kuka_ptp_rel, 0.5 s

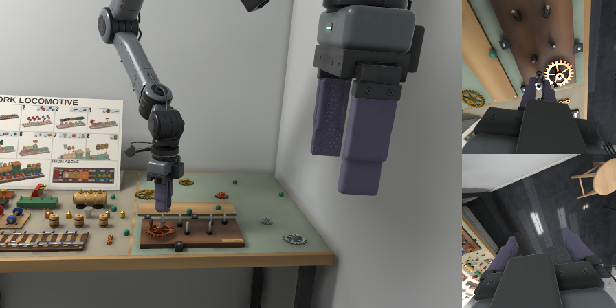R joints -6 107 -12 130 -65 2 129, 303 -437 414, 0 0 -100, 0 -100 0, 94. L joints -36 42 -40 111 -4 -58 41, 72 224 76, 0 0 -100, -30 -95 0, 17. Torso joints 767. Base. Camera 192 -791 514, 4 96 -28, 100 -2 7

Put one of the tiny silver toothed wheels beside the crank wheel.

R: PTP_REL {A1 -0.05, A2 -0.02, A3 0.05, A4 0.00, A5 -0.01, A6 -0.01, A7 0.01}
L: PTP_REL {A1 2.04, A2 -2.10, A3 -1.18, A4 -5.04, A5 0.72, A6 2.46, A7 -1.28}
L: GRIP(0.0)
